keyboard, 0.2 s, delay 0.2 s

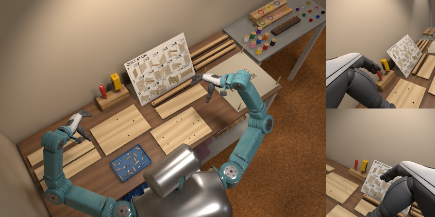R 150 1168 782, -44 89 -13, -58 -18 79, 96, tips 15 -12 123, 21 102 126, 4 107 125. L -351 1169 601, 41 89 19, 8 17 -98, 96, tips 16 12 123, 21 -103 125, 4 -106 126. Base. Camera 2397, -2 86 51, 100 2 0

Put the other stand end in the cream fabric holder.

R> a33 f31 w7 k5 e8 l1 L> a3 f33 w12 k4 q11 l2
